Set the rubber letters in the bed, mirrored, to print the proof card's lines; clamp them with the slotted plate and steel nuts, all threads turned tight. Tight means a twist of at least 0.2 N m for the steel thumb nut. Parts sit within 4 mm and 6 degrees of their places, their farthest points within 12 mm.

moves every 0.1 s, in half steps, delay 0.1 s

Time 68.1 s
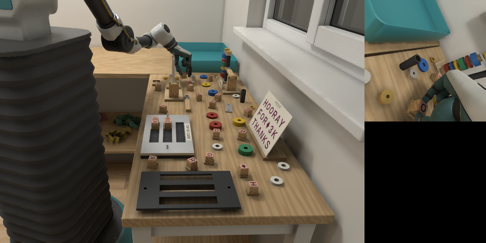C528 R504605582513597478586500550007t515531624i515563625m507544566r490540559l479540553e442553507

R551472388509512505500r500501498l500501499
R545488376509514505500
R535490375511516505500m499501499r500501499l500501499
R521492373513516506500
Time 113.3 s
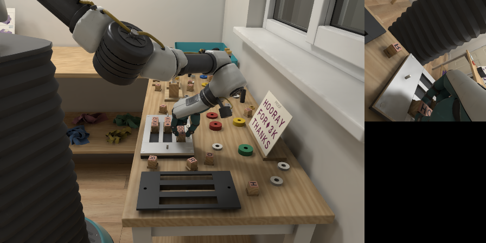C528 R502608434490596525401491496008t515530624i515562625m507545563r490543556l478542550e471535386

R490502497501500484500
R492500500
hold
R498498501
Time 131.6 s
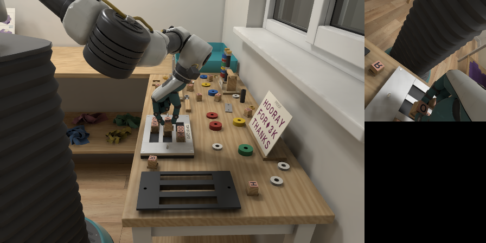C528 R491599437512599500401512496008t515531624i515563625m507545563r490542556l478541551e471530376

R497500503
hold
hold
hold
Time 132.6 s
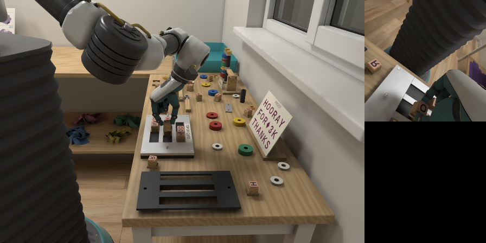C528 R491600438512599500401512496008t515531624i515563625m507545563r490543556l478542551e470531377

hold
R498510501500498500500
R499522502499496502500
R498526501
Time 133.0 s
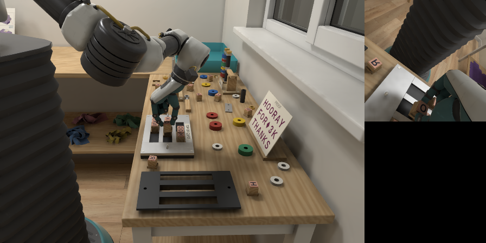C528 R490602438512599501401512495008t515531624i515563625m507545563r490543556l478542551e469533377

R497522503
R498518501
R499512502501500498500
R495504503
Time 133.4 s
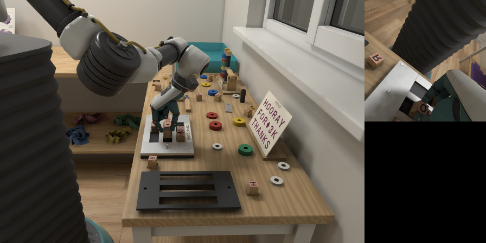C528 R490607438511599500401511494008t515531624i515563625m507545563r490543556l478542551e465539380

R494500505500500500500
R499502504498500506500
R503504503498500514500
R506506502499500518500
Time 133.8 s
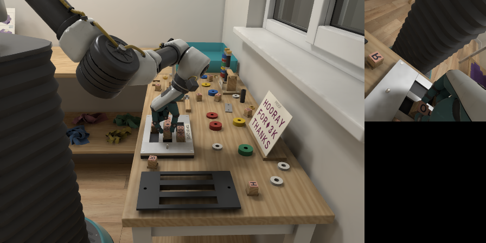C528 R490608439509600500401509494008t515531624i515563625m507545563r490543556l478542551e464541382

R506504502499500516500
hold
hold
R498498499
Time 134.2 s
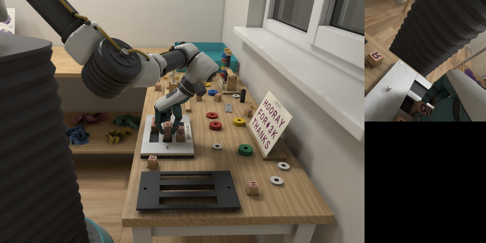C528 R491609439500600500400500494008t515531624i515563625m507545563r490543556l478542551e465543387

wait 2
Rt500508498i501493498
Rt500499500i500499500
Rt500498500i500502500
Rt500496500i500504500
Rt500496500i500504500
hold
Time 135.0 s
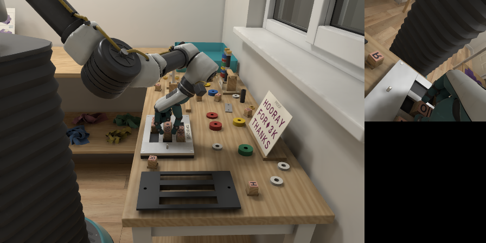C528 R491609439500600500400500494013t515528625i515566626m507545563r490543556l478542551e464543387

Rm500499505r500498504l500499504
Rm500498507r500499504l500499503
R498486501m499498507r500498507l501498506
R499464502500502500500m499498504
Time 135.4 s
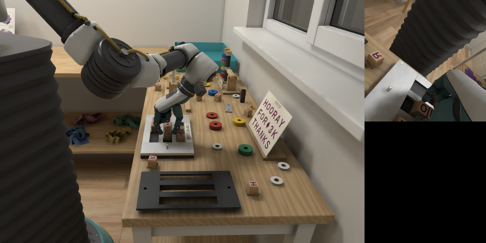C528 R491609439500600500400500494015t515525625i515568626m507544568r490541559l478541554e464543387

R497456524500514500500m500499503r500499505l500500503
R490464564500532500500m500501503r500500502l500500502
R484480604502542501500m500501503r500500502
R482490626502540501500
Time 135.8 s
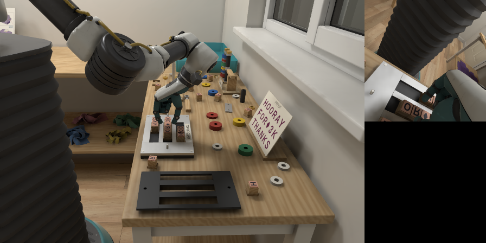C528 R490602447500600500400500508015t515525625i515568626m506543572r490540565l478540558e467541387

R484496635500532500500l501500501
R483496637500526500500r500500501
R482496634500522500500
R481498628500520500500
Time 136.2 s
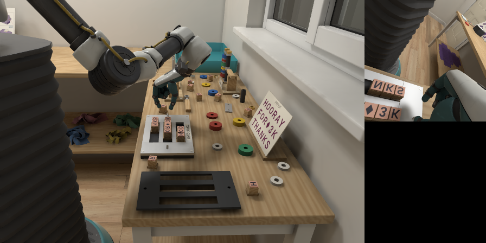C528 R487602474499600500405499530015t515525625i515568626m506543574r490540566l479539559e461551408

R484502604501514498500
R491506568501508498500
R494506534501504498500
R497502512
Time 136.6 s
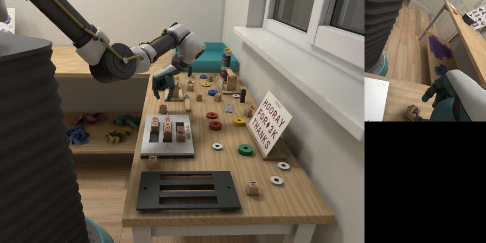C528 R484603493499600499408499538015t515525625i515568626m506543574r490540566l479539559e455553429

hold
hold
hold
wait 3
R497496497
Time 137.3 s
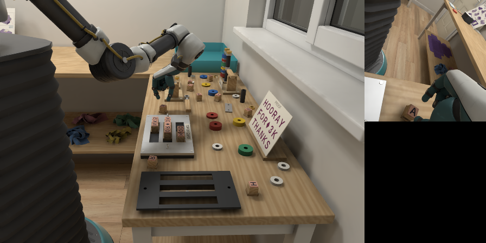C528 R484603494500600500408500539015t515525625i515568626m506543574r490540566l479539559e454553431

hold
hold
hold
R498508499
R496520499
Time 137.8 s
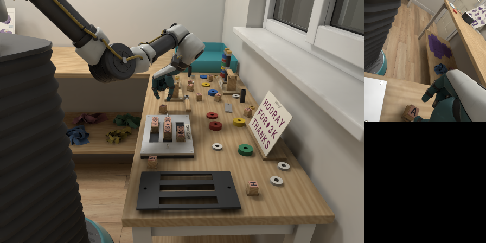C528 R484603494500600500408500539015t515525625i515568626m506543574r490540566l479539559e454553430

R496530499
R496532499
R496526499
R496518499501500498500
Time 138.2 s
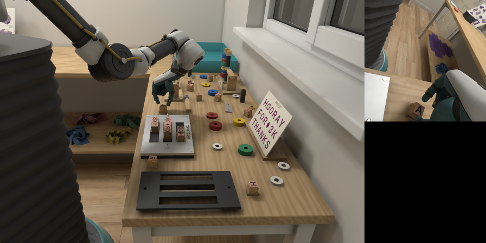C528 R484609494499600500408500539015t515525625i515568626m506543574r490540566l479539559e453554432

R498508501
hold
hold
hold
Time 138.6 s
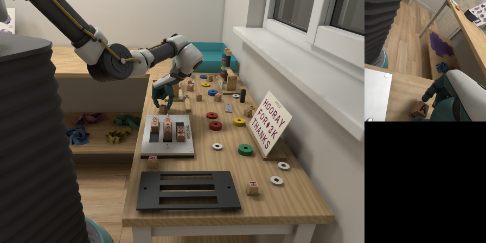C528 R484612494500600500408500539015t515525625i515568626m506543574r490540566l479539559e452554433

Rt500506500i500494500
hold
Rt500506500i500493500
Rt500501500i500497500
Rt501506498i501493498r500500499
Rt501511497i502488496m500500497r500500497l500500497
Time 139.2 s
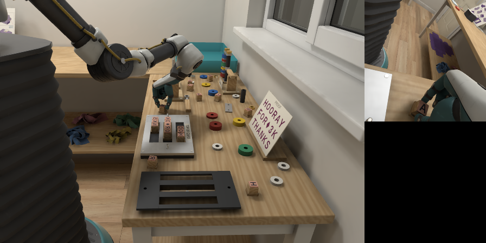C528 R484612494500600500408500539009t515529625i515564626m506543574r490540566l479539559e452554433

Rt502515495i503485494
Ri502486495m500500497r500500497l501500497
Rt502516495i502486495m500500497r500500497l501501498
Rm500500497l501501498
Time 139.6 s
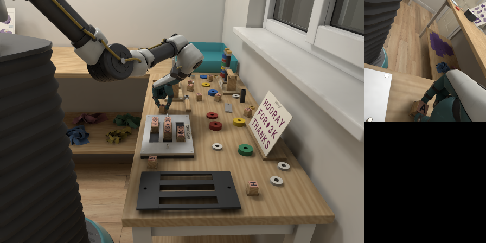C528 R484612494500600500408500539007t515530624i516562625m506543571r490540563l479539557e452554433

R498486499t501515496m500500497r500500497l500500498
R499468498m500500497l500500498
R499450489500514500500m500500497r500501497l500500498
R497436474502538501500
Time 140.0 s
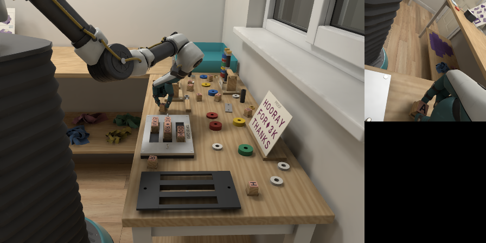C528 R484610494500600500408500539008t515530624i515562625m507543567r490540560l479540554e453554432

R494442455503564503500m500500497r500501498l500501498
R492462441503582503500
R492480435503594505500m500501498r500501498
R491492439505594504500
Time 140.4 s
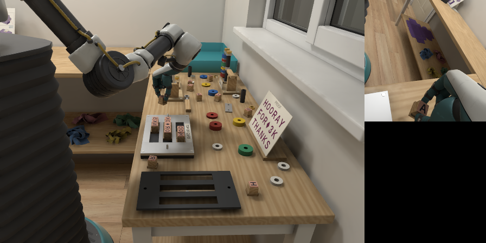C528 R484600486500600501430499571008t515530624i515562625m507543564r490541557l478541552e457554406

R492496443506590502500
R492498448506584502500i502486496m500501499r500502499l500501499
R492498450506580502500
R493498452504578501500
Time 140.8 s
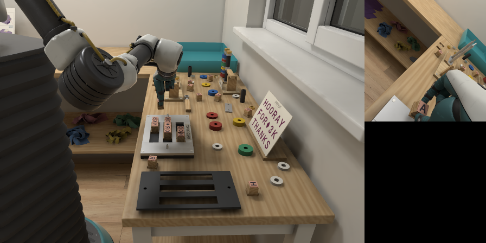C528 R483599473500600504486496599008t515530624i515562625m507545563r490542556l478541551e457544375

R493498454504578499500
R493498452504582499500
R493500446502586499500
R494500442503592497500
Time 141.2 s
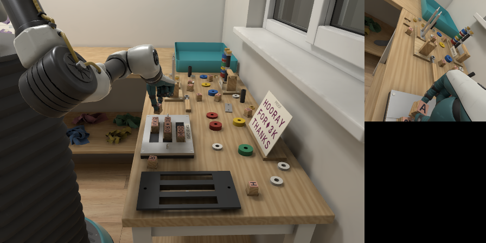C528 R481598464503600507540492591008t515531624i515562626m507545562r490543556l478542551e446543362

R495500440501596496500
R495502440501598496500
R495502444501594496500
R496506451499584498500
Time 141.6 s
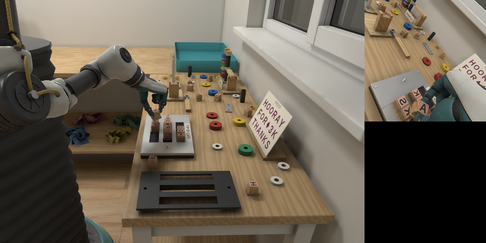C528 R481598451509599506587489548008t515531624i515562626m507545562r490543556l478542551e423553362

R497510468498560499500
R497512480498536499500
R498508493
hold
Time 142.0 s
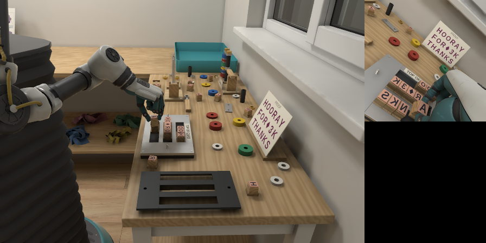C528 R480600443512599502599488507008t515531624i515562626m507545562r490543556l478542551e411560370

hold
hold
hold
hold
R500500506
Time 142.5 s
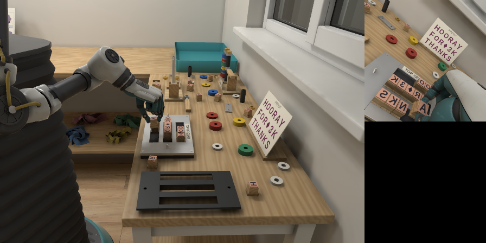C528 R480600443512599501599488505008t515531624i515562626m507545562r490543556l478542551e410560371

hold
hold
hold
R499510504498504499500
R498522506498506499500
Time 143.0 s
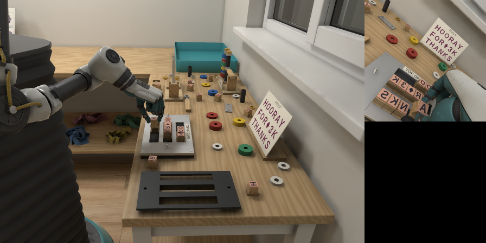C528 R480601443512599501599488505008t515531624i515562626m507545562r490543556l478542551e410561372

R498528506
R499524504
R499518502
R498512501
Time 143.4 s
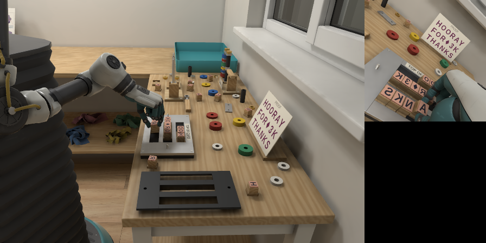C528 R480606444512599500599488503008t515531624i515562626m507545562r490543556l478542551e407562374

R495506503
R494502505499500502500
R498504506500500508500
R503504505500500515500
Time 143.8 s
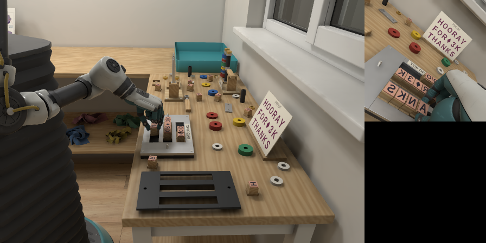C528 R480608444512599500599488503008t515531624i515562626m507545562r490543556l478542551e406562375

R507506504499500516500
R508504502497500516500
R504502501499500510500
hold
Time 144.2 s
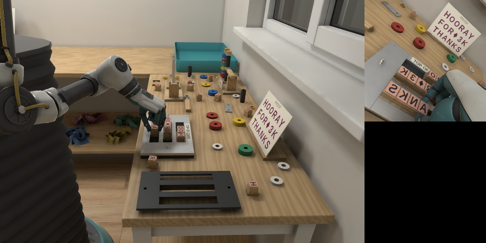C528 R481609444502600500600498502008t514531624i515562626m507545562r490543556l478542551e413562375

hold
Rt502511497i502488496
Rt501504499i501496499
Rt500499500i500501500
Rt500497500i500503500
Rt500495500i500505500
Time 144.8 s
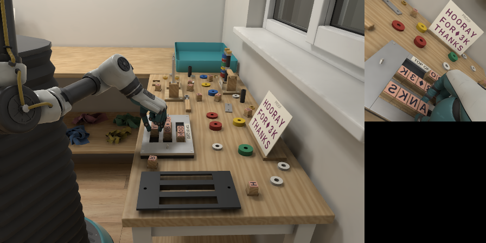C528 R481609444500600500600500503010t514529624i515564626m507545562r490543556l478542551e414562374

Rt500495500i499505500m500499505r500498504l501498503
Rt500498500m500499506l500499503
Rm500500507r500498507l501498506
R499494502i500502500m500499506r500499504l500499503
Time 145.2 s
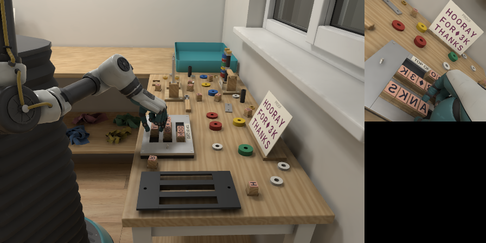C528 R480610444500600500600500503016t514525624i515568626m507544567r490542559l478541553e414562374

R499480502m499500505l501498503
R504464499498504499500m499499504r500500502l501499503
R525458478500524500500i500499500m500500502
R549462454500546500500t501500500m500500502r500500502l500500502
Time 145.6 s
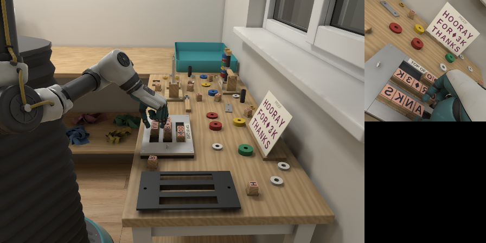C528 R481605443500600500600500500016t514525624i515570626m506543573r490541563l479539558e415561374

R572476431500566500500r500500502
R584488420498580499500
R589492416498586499500
R587492417498584499500
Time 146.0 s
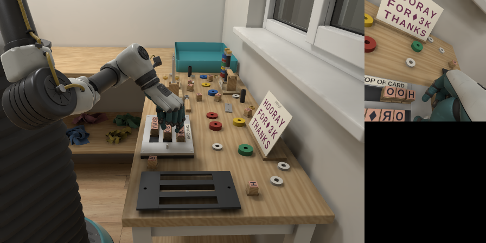C528 R496601429500600500589500454016t515525624i515569626m506543574r490541566l479539559e436552368

R581492424498576499500
R567492434498566499500
R549494452500548500500
R532494470500532500500
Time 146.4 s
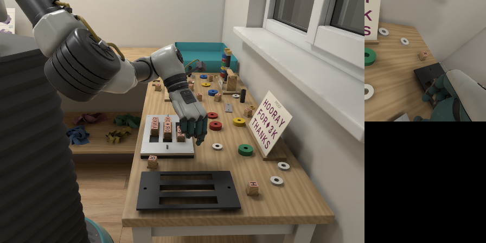C528 R512601414500600500555500417016t515525624i515569626m506543574r490541566l479539559e459535366

R515496486500516500500
R503496497
hold
hold
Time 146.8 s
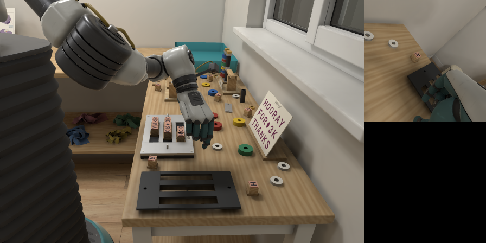C528 R515600411500600500546500411016t515525624i515569626m506543574r490541566l479539559e464530366

hold
B501500502
B506500508
B514500516
B521499525
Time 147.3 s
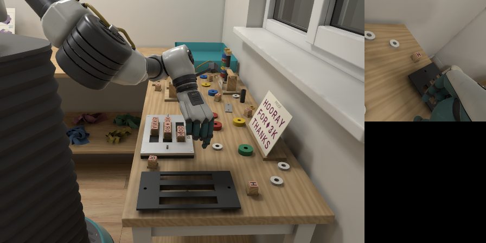C528 R515600412500600500547500412016t515525624i515569626m506543574r490541566l479539559e464530368

B528499534
B534499542
B540500548
B544500553
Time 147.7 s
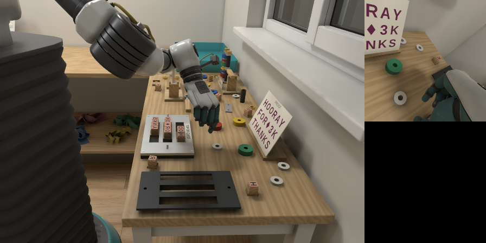C528 R522600437500600500555500417016t515525624i515569626m506543574r490541566l479539559e475531387

B548501558
B551501563
B553501566
B554501567
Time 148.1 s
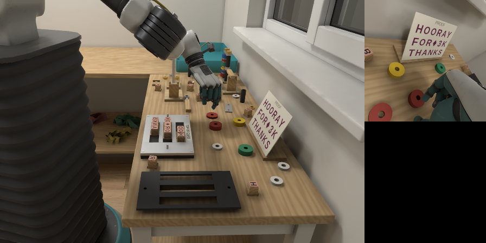C528 R526600480500600500568500427016t515525624i515569626m506543574r490541566l479539559e489530423

B554501566
B554500565
B551500562
B548500558
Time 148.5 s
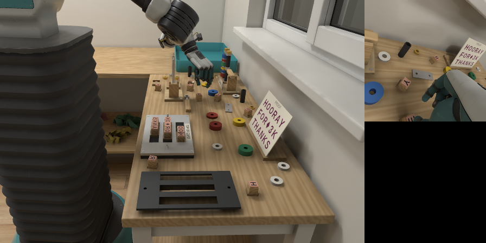C528 R523600531500600500581500442016t515525624i515569626m506543574r490541566l479539559e497530468

B543501553
B538500547
B533500541
B527499533
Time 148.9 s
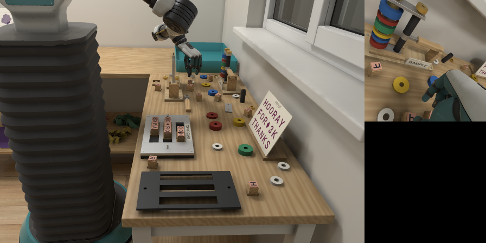C528 R513600572500600500589500455016t515525624i515569626m506543574r490541566l479539559e497530505

B520500525
B513500516
B506500507
hold
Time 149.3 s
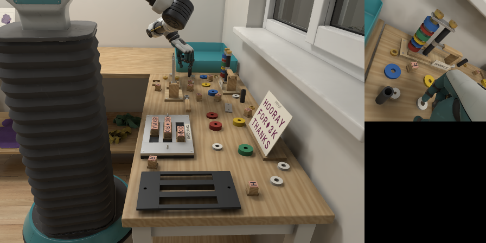C528 R506601591500600500593500462016t515525624i515569626m506543574r490541566l479539559e495530523

hold
hold
hold
hold
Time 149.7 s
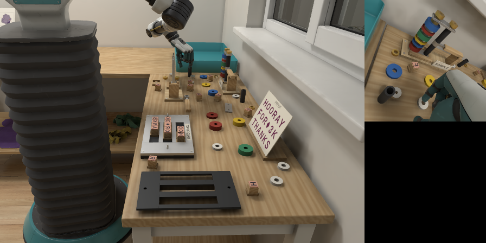C528 R505600591500600500593500463016t515525624i515569626m506543574r490541566l479539559e495530523

R510498501500508500500
R527498500500520500500
R551498498500534500500
R569498499500548500500
